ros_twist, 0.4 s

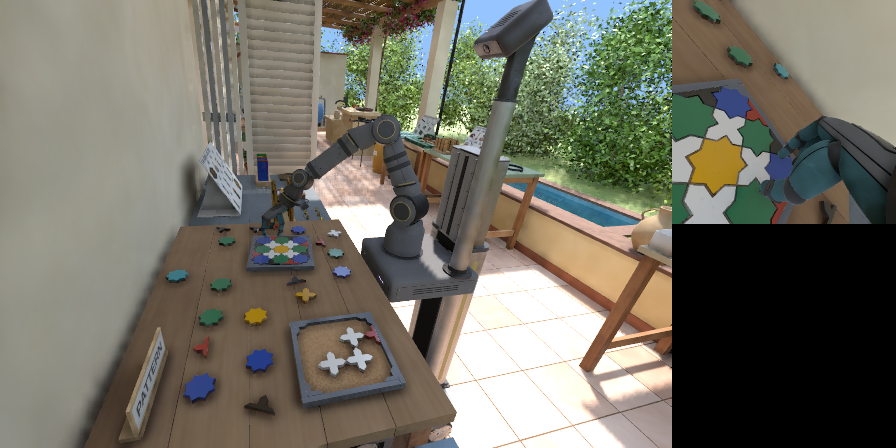R 503 -108 57, 0 1 -100, 100 10 0, 19, tips 13 17 105, 13 61 105, 5 36 62. Base. Camera 547 849 561, -24 -87 -43, -97 24 7

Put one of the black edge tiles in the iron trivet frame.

twist: {linear: {x: 0.090, y: -0.211, z: -0.006}, angular: {x: -0.02, y: 0.00, z: -0.66}}
gripper: {position: 0.019}
thumb: {thumb_x: 0.000, thumb_y: 0.000, thumb_z: 0.000}
index: {index_x: 0.000, index_y: 0.000, index_z: 0.000}
middle: {middle_x: 0.000, middle_y: 0.000, middle_z: 0.000}
cmd_vel: {linear: {x: 0.000, y: 0.000}, angular: {z: 0.000}}
